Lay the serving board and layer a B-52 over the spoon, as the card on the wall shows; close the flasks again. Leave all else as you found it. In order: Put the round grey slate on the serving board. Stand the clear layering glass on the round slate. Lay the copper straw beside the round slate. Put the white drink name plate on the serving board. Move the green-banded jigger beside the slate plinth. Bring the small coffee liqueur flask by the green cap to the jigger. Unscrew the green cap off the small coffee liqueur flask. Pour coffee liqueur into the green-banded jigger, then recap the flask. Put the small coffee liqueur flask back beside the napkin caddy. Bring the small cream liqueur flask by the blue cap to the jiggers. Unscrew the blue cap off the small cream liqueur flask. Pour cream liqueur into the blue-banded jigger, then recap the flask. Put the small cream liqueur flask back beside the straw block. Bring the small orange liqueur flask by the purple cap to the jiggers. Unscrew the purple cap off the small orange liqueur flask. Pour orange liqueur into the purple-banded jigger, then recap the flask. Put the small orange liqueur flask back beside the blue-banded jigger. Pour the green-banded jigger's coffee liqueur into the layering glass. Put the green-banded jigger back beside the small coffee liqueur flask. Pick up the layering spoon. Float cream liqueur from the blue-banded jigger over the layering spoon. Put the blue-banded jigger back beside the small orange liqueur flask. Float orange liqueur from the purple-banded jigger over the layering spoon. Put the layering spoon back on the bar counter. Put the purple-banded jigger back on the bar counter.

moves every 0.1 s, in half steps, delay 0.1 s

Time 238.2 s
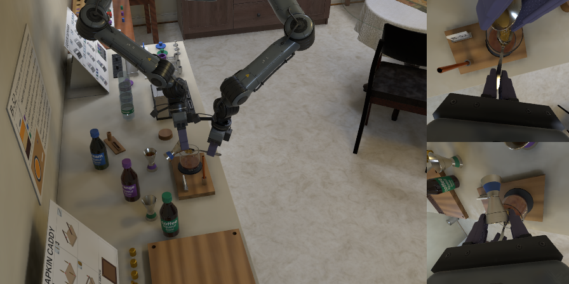C539 R465783597514585450490552585047e392680640 L489789596474596506523500597011e563684621

R500500500499500503500
hold
R500500500499500503500
hold
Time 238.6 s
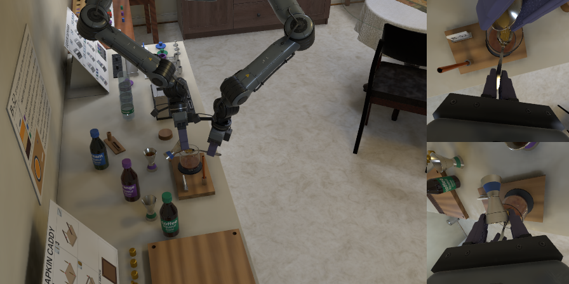C539 R465783597513585450490552585047e393680640 L489789596474596506523500597011e563684621

R500500500498500501500
R499500498498500501500
R500500500499500503500
hold
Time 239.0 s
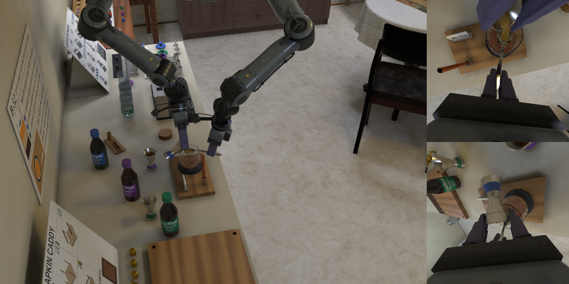C539 R465783597511585449489552584047e393680640 L489789596474596506523500597011e563684621

R500498500498500501500
R500500500499500503500
R500500500499500503500e510496496
hold
